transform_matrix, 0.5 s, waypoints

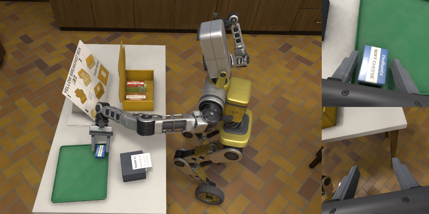R 193 -455 175, 70 25 -67, 34 -94 0, 60. L 536 432 37, -17 74 -65, 98 22 0, 61. Base. Camera 45 1075 1287, 17 -62 -77, -96 -29 2
right matrix: 0.628 0.342 0.699 0.193 0.230 -0.940 0.253 -0.455 0.743 0.002 -0.669 0.175; gripper: 0.060
left matrix: -0.141 0.976 -0.168 0.536 0.630 0.219 0.745 0.432 0.763 -0.001 -0.646 0.037; gripper: 0.061
base: 0.000 0.000 0.000

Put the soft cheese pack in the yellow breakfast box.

right matrix: 0.628 0.341 0.700 0.192 0.229 -0.940 0.253 -0.456 0.744 0.001 -0.668 0.175
left matrix: -0.142 0.976 -0.167 0.535 0.631 0.219 0.744 0.433 0.763 0.000 -0.647 0.032; gripper: 0.032
base: 0.001 0.000 0.000
